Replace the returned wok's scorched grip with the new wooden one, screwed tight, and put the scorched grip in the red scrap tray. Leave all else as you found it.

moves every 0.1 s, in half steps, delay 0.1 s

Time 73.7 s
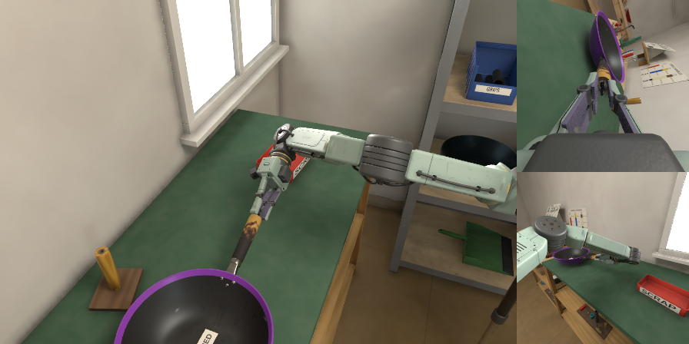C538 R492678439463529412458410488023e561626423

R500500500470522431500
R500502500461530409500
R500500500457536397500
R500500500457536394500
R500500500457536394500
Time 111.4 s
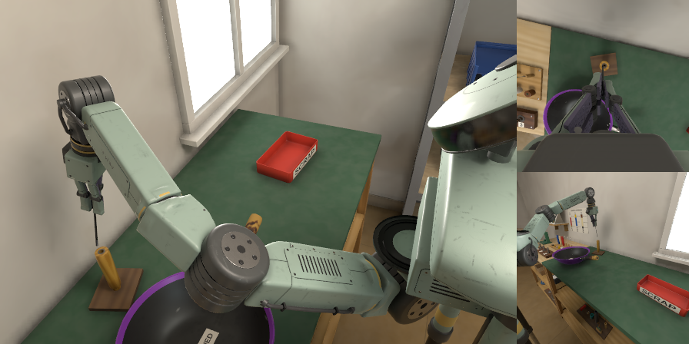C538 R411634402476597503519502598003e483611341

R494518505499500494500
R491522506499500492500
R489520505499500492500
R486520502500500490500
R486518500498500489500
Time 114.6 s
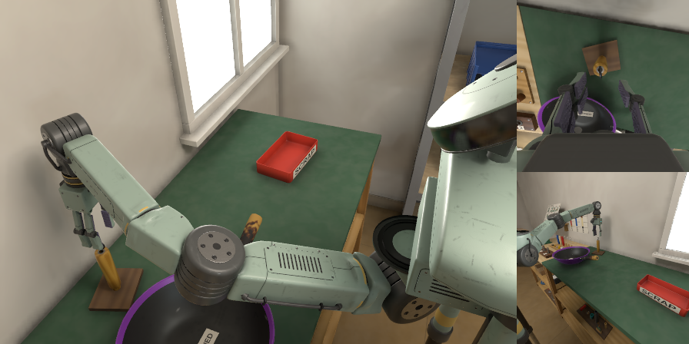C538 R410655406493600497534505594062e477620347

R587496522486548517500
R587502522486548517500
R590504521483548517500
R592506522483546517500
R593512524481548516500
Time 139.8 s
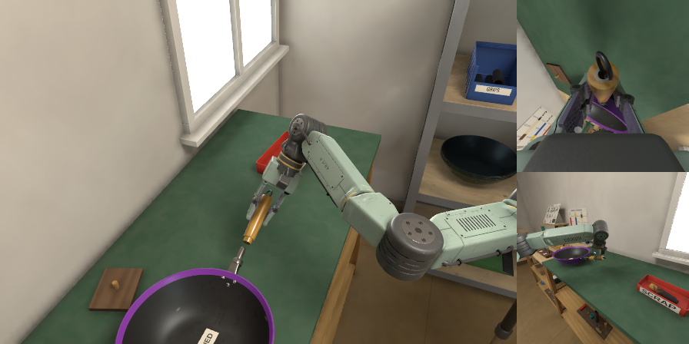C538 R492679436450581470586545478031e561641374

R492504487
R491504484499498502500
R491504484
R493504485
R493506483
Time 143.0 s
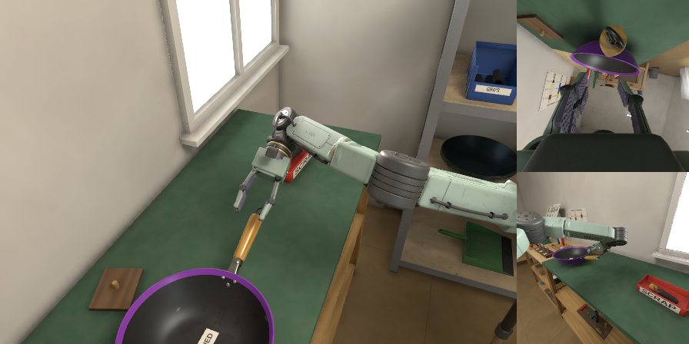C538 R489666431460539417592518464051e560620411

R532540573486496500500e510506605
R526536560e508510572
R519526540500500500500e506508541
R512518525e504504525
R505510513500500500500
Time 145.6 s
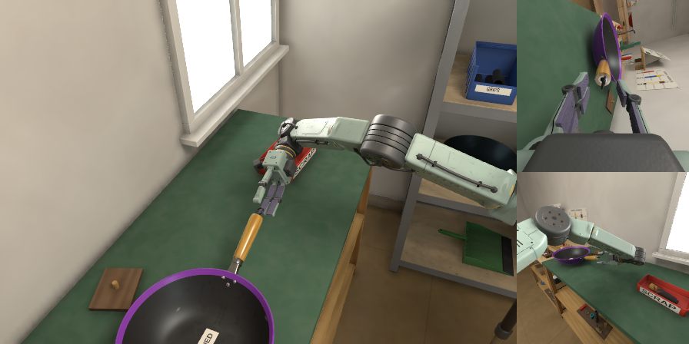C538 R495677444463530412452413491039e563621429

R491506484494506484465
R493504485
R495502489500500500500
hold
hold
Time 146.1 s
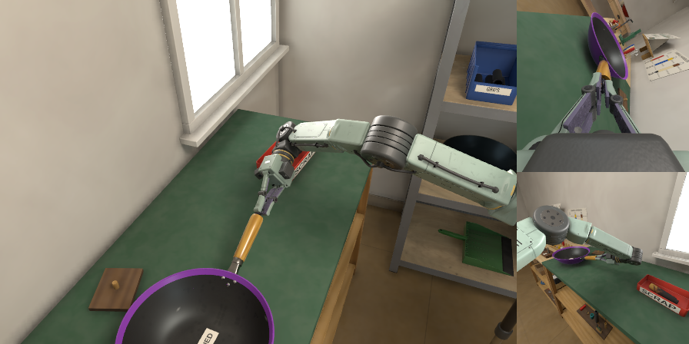C538 R494678441463530412440420498004e563621428

hold
R500502497
hold
hold
R498502496492506480500
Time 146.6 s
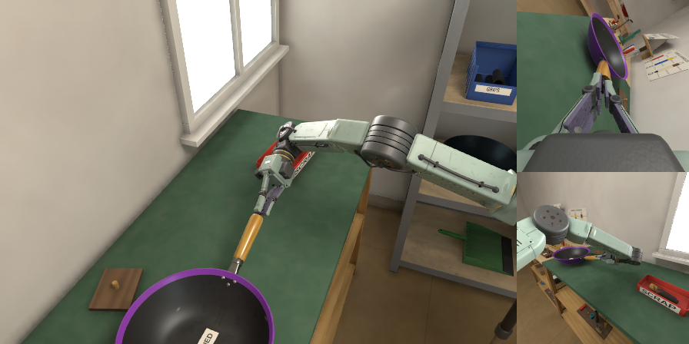C538 R494678441463530412441420498003e563621428

R496504495483514459500e492510490
R496504495476518444500e490516486
R498504496475520441500
R498502496473522437500
R500502497473522437530
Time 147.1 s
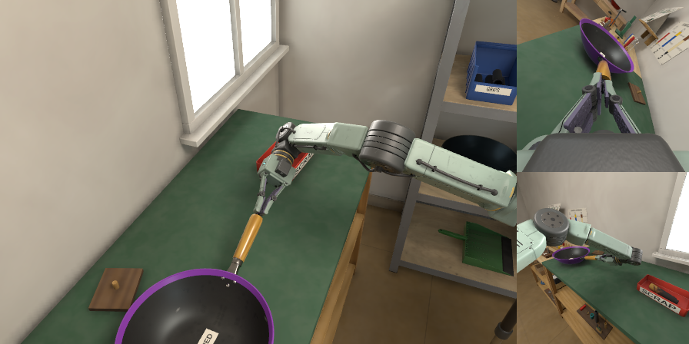C538 R493678441463529412416450519003e562622427

R498504499475520441500
R498502499480516452500
R500498500496504488500
R500498500514490529500
R500500500530476569500
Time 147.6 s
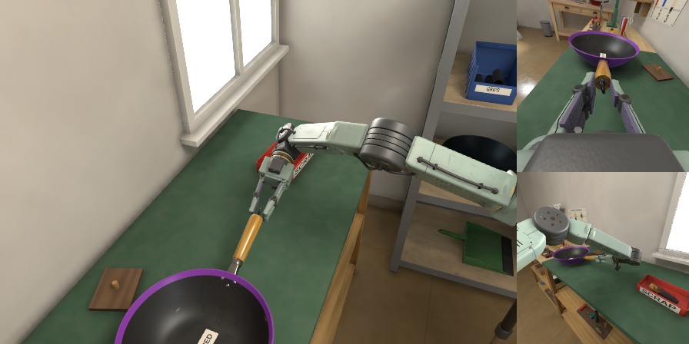C538 R493678441463530412407482533034e562622427

R500502500540468593500
R500502500544466601500
R500500500544466601500
R500500500544464604500
R500500500544464604500
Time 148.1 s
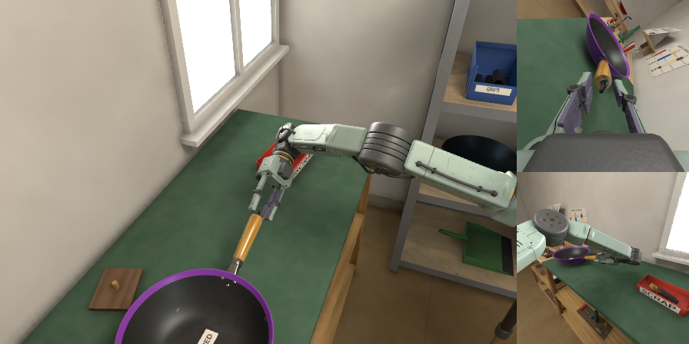C538 R493678441463530412442418497036e561623425

R500500500544464604500
R500500500544464604500
R500500500544466601500
R500500500544466604500e500500497
R500500500544464604500
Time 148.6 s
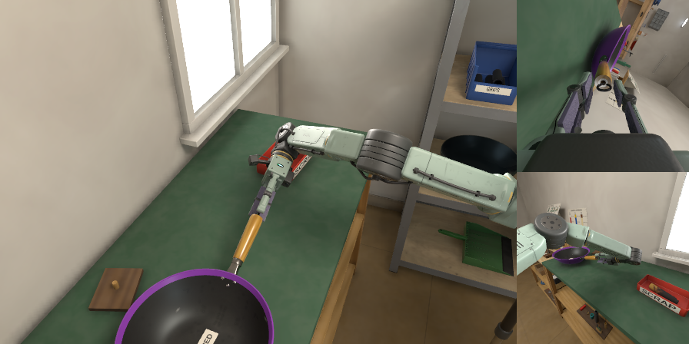C538 R493678441463530412542421455036e560626423

R500500500546464605464e500498503
R500500500544464604500
R500498500542466600500e500496503
R500500500536470584500
R500500500524480556500
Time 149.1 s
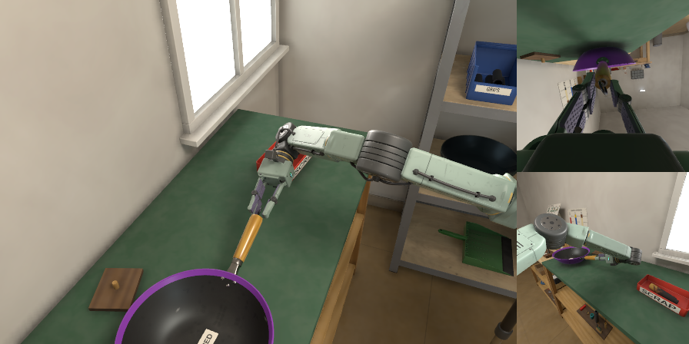C538 R493678441463530412593506463017e560625423

R500502500505496513500
R500500500486510471500
R500500500472524432500
R500500500460532407500
R500500500456534399500
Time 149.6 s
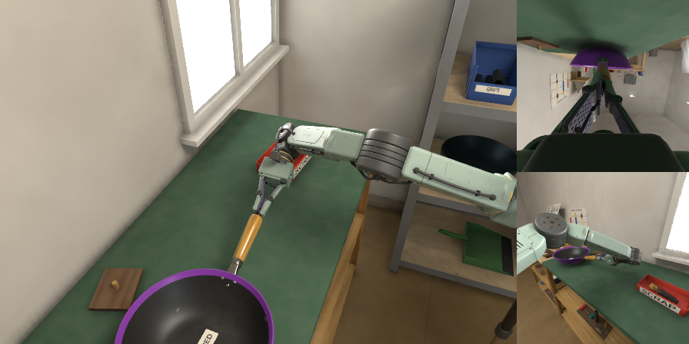C538 R493678441463530412592498460003e560625424

R500500500456534399500
R500500500456536396500
R500500500455536393500
R500500500456536396500
R500502500455536393500
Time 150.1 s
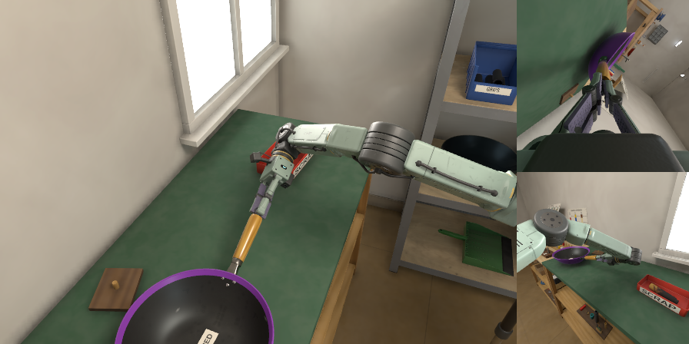C538 R493678441463530412526412460003e561622426

R500502500456536396500
R500502500456536396500e498504496
R500500500457534397500
R500502500457534397500
R500502500458536395500
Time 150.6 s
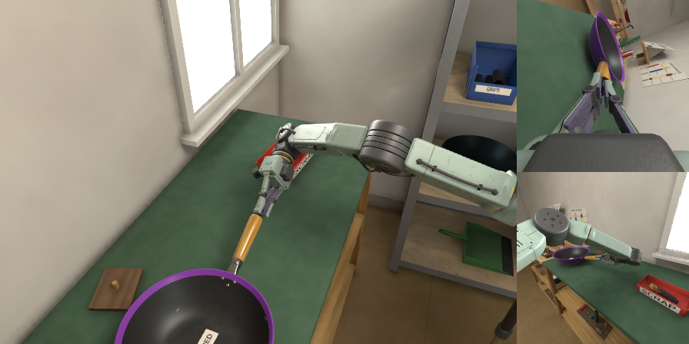C538 R493678441463529412436423501003e562622427

R500502500457534397530
R499502502466528416500e496506492
R499500502478520441500
R500498497496504488500
R500498500513490531500
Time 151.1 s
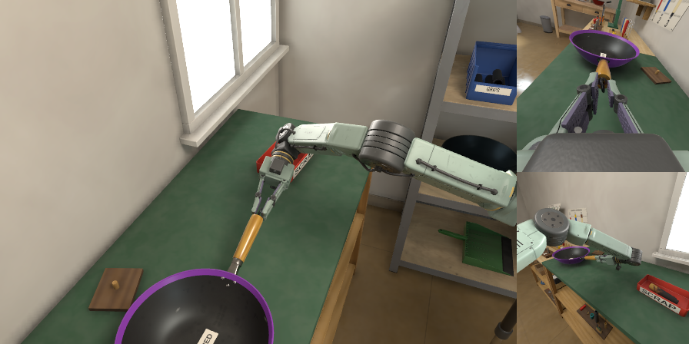C538 R493678441463530412407487535023e562622426

R500502500529478567500
R500502500541470592500e491514489
R500500500544464601500
R500498500544464604500
R500500500543466603500
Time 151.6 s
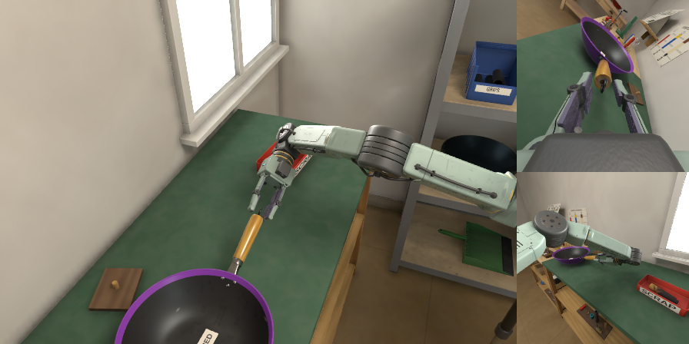C538 R493678441463530412434425502036e560625424

R501500498544464604500e499502494
R500500500546464603500
R499498502544466604500e500498503
R500500500543464606500
R500500500544464604500e502498501
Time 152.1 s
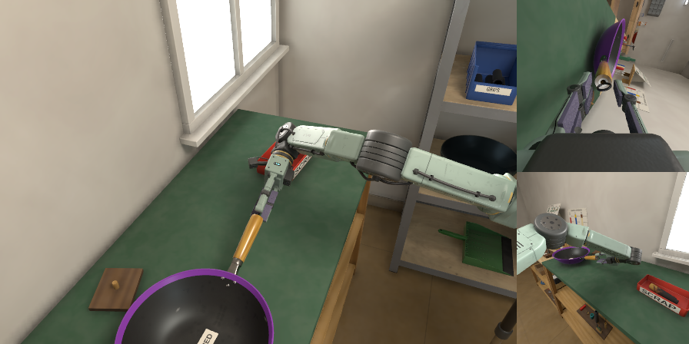C538 R493678441463530412525412460036e560626423

R500500500546464603500
R500500500544466604464e502496501
R500500500543466603500
R500500500544466601500e500498500
R500500500536472581500
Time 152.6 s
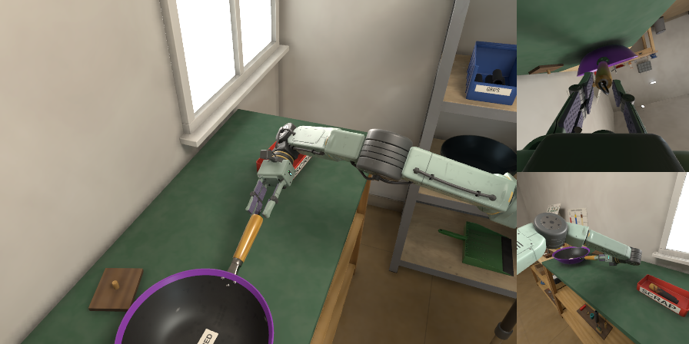C538 R493678441462530412590488458025e560626423

R500500500526478560500e500498503
R500500500515488535500
R500500500
hold
hold
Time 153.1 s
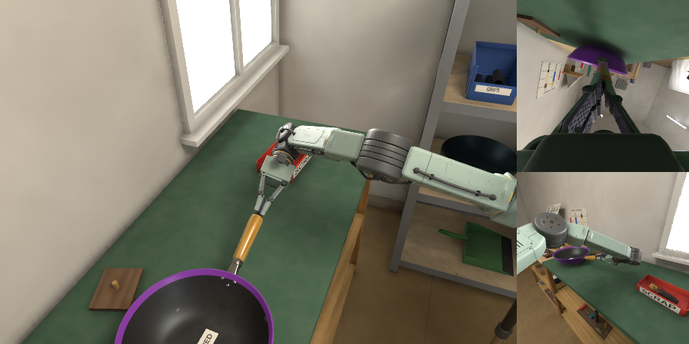C538 R493678441462530412591528470003e560625423

R500500500490506479500
R500500500480514455500
R500500500469524429500
R500500500461530409500
R500500500458534400500
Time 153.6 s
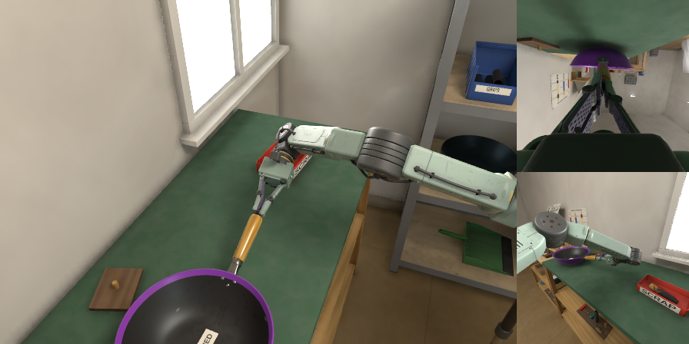C538 R493678441462530412592497460003e560624424

R500500500456534399500
R500500500456536396500
R500500500456536396500
R500500500456534396500
R500502500456534396500
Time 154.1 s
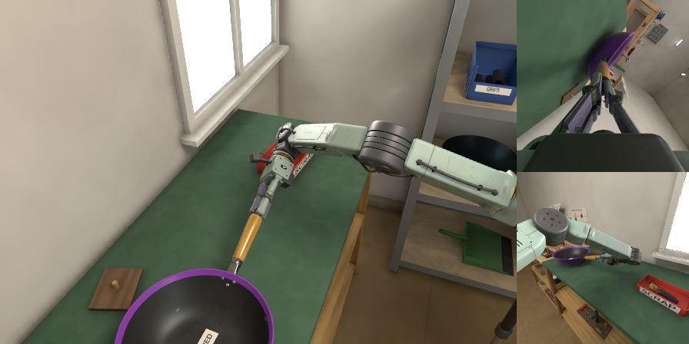C538 R493678440463529412527413459003e562622426

R500502500455536393500e500502500
R500502500457534397500e497506493
R500500500457534397500
R498500499457536394500
R500502500457536397500
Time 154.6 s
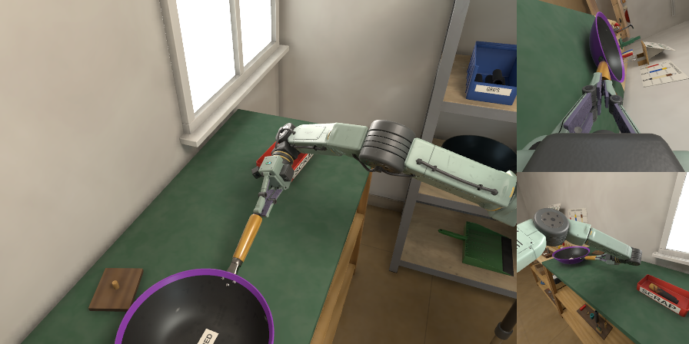C538 R493678441463529412436423501003e562622427

R500502500457534397530
R500502500466528416500e496506492
R498500499477520442500
R498500499496506485500e492510487
R500500500514490529500
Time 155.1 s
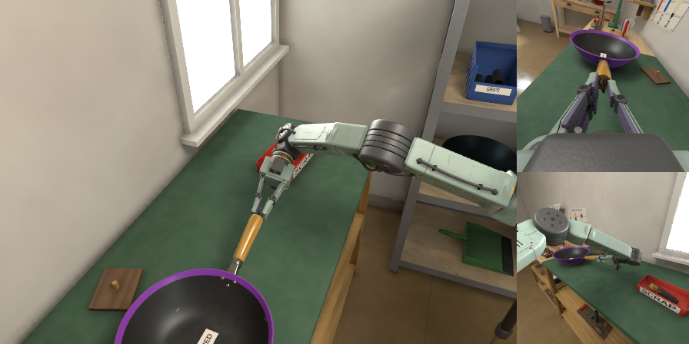C538 R493678440462529412407487535023e561622426

R500500500531476568500
R500500500538468592500
R500498500543464603500
R500500500544466604500
R500500500546466605500
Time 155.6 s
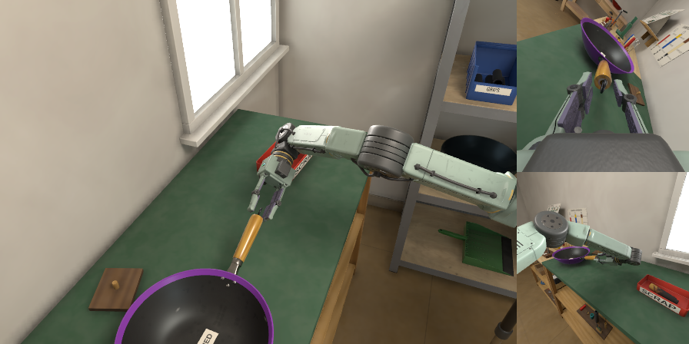C538 R493678441463530412435424502036e560625424

R500500500546466603500e498502496
R500500500544464604500
R500500500543464603500e500500503
R500502500544464604500
R500500500546464605500e502498501
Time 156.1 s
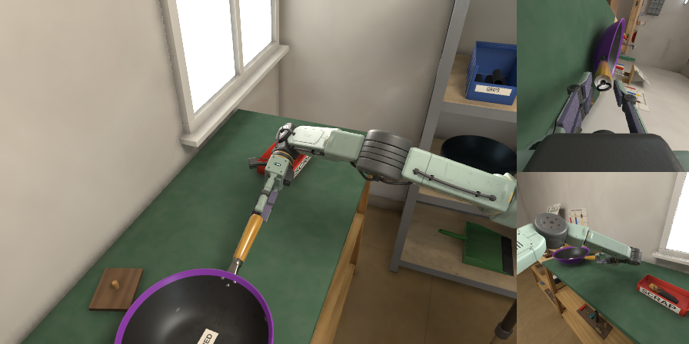C538 R493678440463530412525412460036e560626423

R500500500544464604500
R500498500544464604464e502498501
R500500500544464604500
R500500500544466601500e501496498
R500502500536472584500
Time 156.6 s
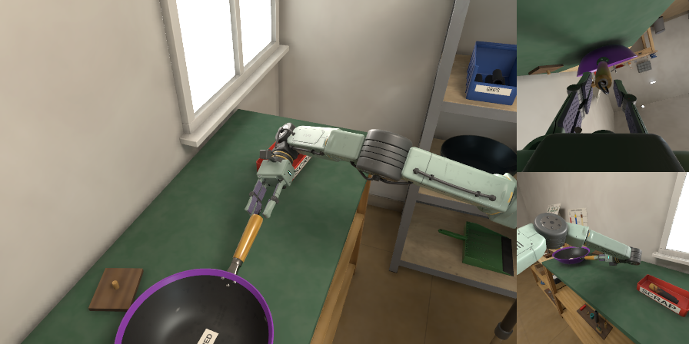C538 R493678441463530412590488458036e560626423

R500500500525480559500
R500500500506496512500e502496504
R500500500487510469500
R500498500469524432500
R500500500461532409500
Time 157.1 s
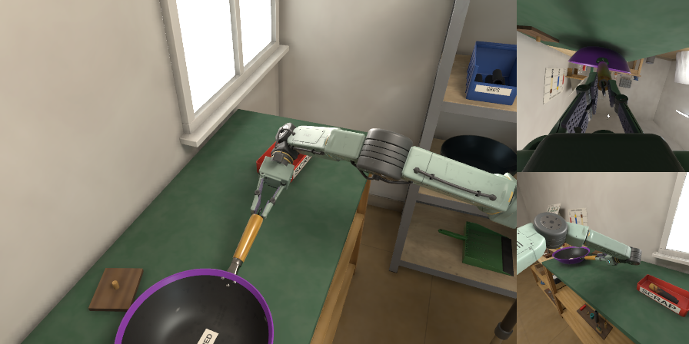C538 R493678440463530412593506463008e560625424

R500500500458534400500
R500500500454536395500
R500500500456534396500
R500500500456536396500
R500502500456536396500
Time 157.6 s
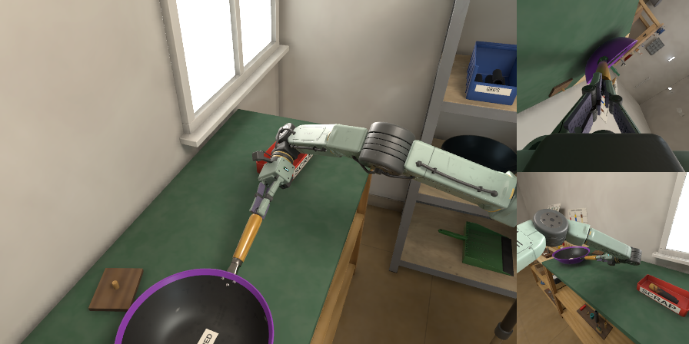C538 R493678440463530412544422455003e562622426

R500502500456536396500
R499502502456536396500e498502499
R500500500457534397500
R500500500457536394500e498500496
R500500500457534397500
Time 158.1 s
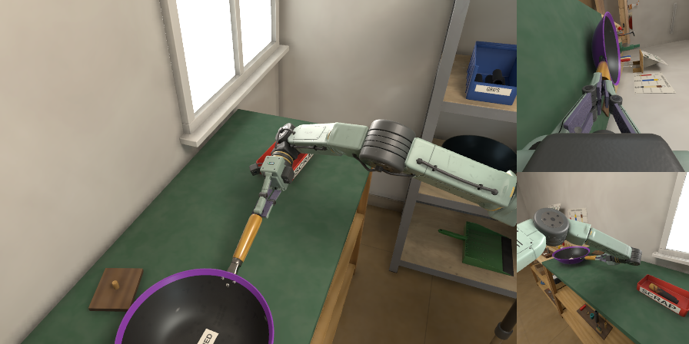C538 R493678440463529412451413492003e562622426

R500502500457534397500
R499502502457534397530e502498501
R500502500466528416500
R500500500478520441500
R500498500495504487500
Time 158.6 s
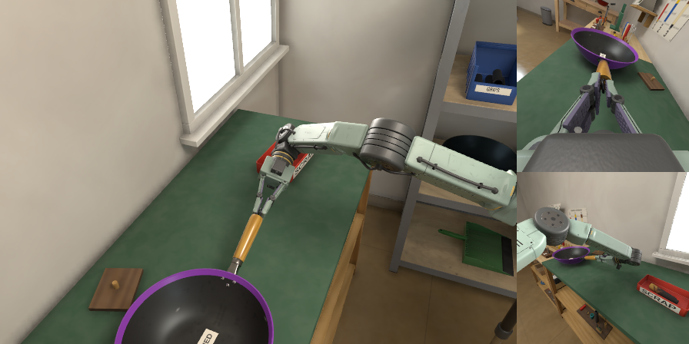C538 R493678440463529412408481533016e562621427

R500498500514490529500
R500500500531476568500
R500500500541468592500
R500500500543464603500
R500502500544464604500
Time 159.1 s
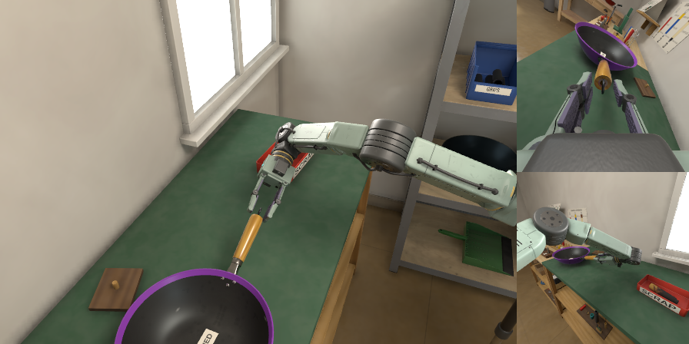C538 R493678440463530412418446516036e562622426

R500502500544466604500e492514487
R500500500543464606500
R500500500544464604500
R500500500546464605500
R501498498544464604500e500500497
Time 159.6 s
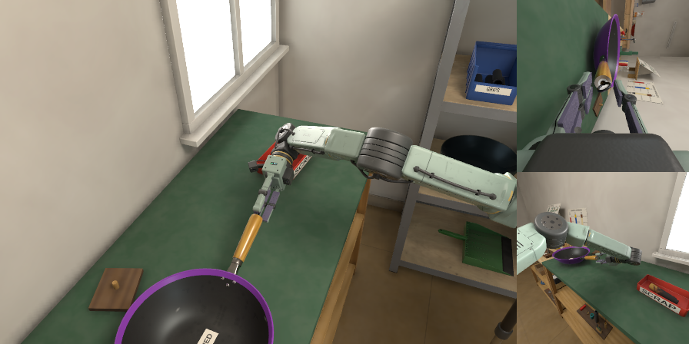C538 R493678441463530412505406466036e560626423

R500500500544464604500
R499500502544464604500e502498501
R500500500545464607464
R500498500543464606500e502498501
R500500500542466600500
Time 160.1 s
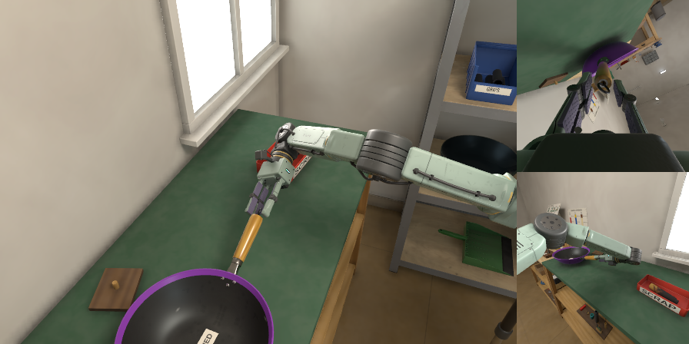C538 R493678441463530412583469454035e560626423

R500500500535472583500e502496501
R500502500527480563500
R500500500514490532500
R500500500506496512500
hold
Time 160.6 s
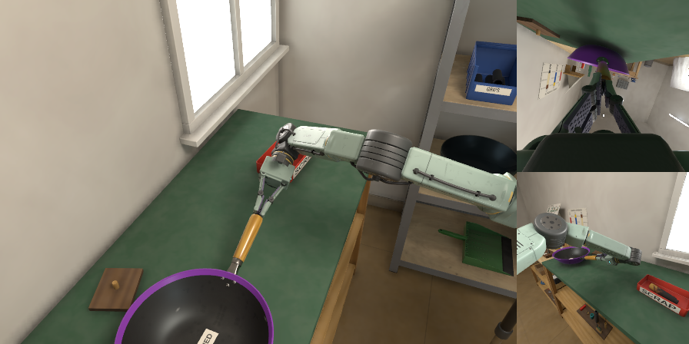C538 R493678441462530412591528470004e560626423

hold
R500500500490506479500
R500500500480514455500
R500500500470524428500
R500500500461530409500
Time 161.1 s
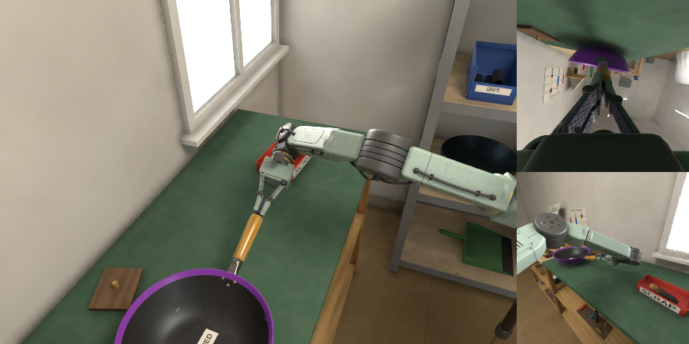C538 R493678441463530412593506463003e560625424

R500500500456534399500
R500500500456536396500
R500500500456534396500
R500500500455536393500
R500500500457536394500
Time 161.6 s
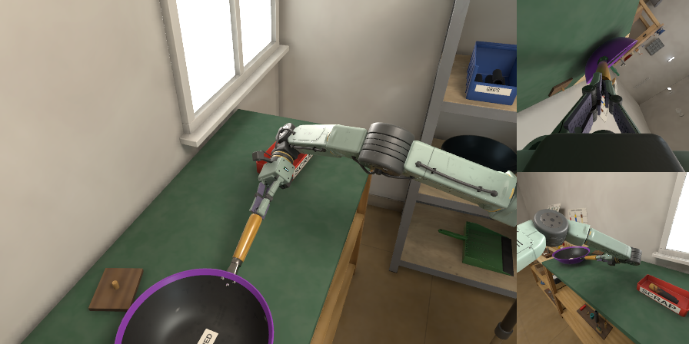C538 R493678440463529412544422455003e561622426

R500502500457534397500
R500502500456534396500e501502498
R500502500456536396500
R500500500457534397500e498504496
R500500500457536394500
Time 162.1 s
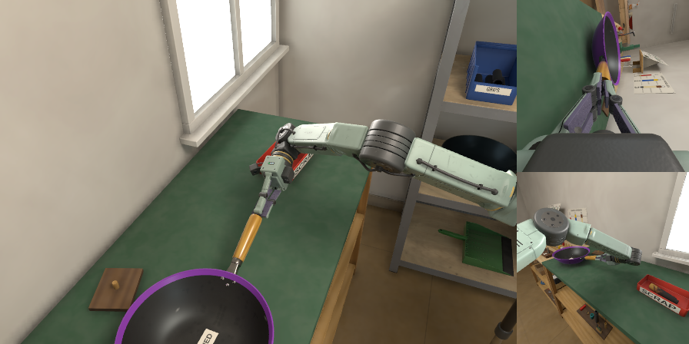C538 R493678440463529412452413492003e562622426

R500502500457536394500
R500502500458534400530
R498502499465528414500e500500500
R498500499476520440500
R500500500496504485500
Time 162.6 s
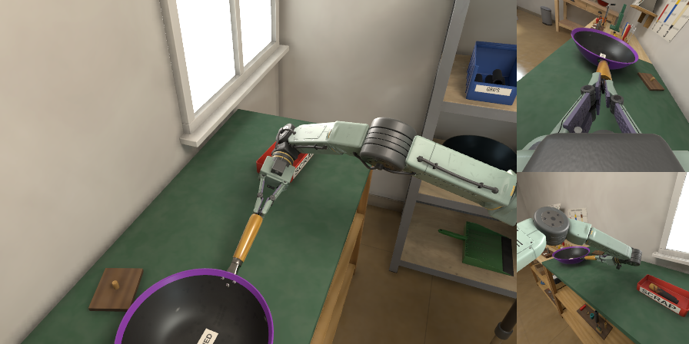C538 R493678440463529412407481533013e562622427

R500498500514490529500
R500500500530476569500
R501500498540468593500
R500500500544466604500
R500500500544466604500
